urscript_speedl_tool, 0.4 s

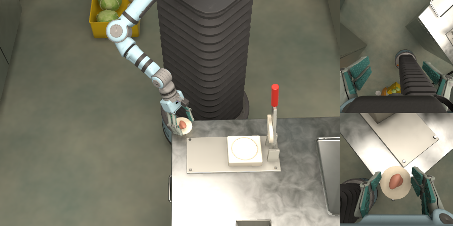R -47 1712 1104, 33 88 -35, -63 -7 -77, 75. L 592 1326 1411, 0 100 0, -71 0 -70, 120. Camera 1760, -5 83 56, 100 6 0

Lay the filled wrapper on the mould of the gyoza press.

speedl(in_tool([0.013, -0.001, -0.013, 0.00, 0.00, 0.00]), a=5) # right
rq_move(102) # right
speedl(in_tool([0.000, 0.000, 0.000, 0.00, 0.00, 0.00]), a=5) # left
rq_move(0) # left
